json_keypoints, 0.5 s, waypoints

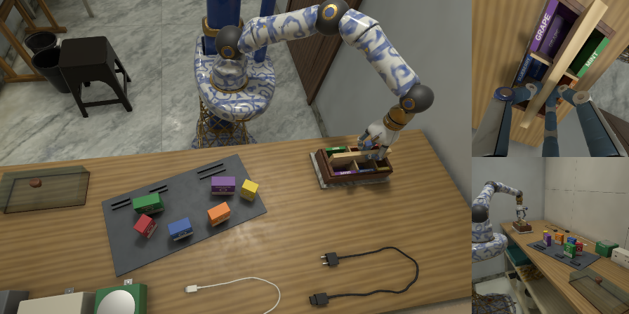R 464 428 896, 2 -2 -100, -100 1 -2, 7, tips 0 -22 146, 6 4 145, -5 4 146. Base. Camera 842 -129 1610, -49 12 -87, 14 99 6
{"arm": {"points": [461.8, 431.0, 1015.9, 477.3, 428.0, 896.2, 450.1, 428.3, 895.8], "thumb": [0.0, -22.4, 146.2], "index": [5.6, 3.6, 145.3], "middle": [-4.5, 3.6, 146.3]}, "base": [0.0, 0.0, 0.000]}

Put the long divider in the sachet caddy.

{"arm": {"points": [461.7, 431.6, 1006.3, 482.4, 428.4, 886.6, 445.1, 428.8, 886.0], "thumb": [0.0, 1.1, 134.3], "index": [-20.0, -11.4, 123.8], "middle": [22.1, -13.0, 122.6]}, "base": [0.0, -0.1, 0.000]}
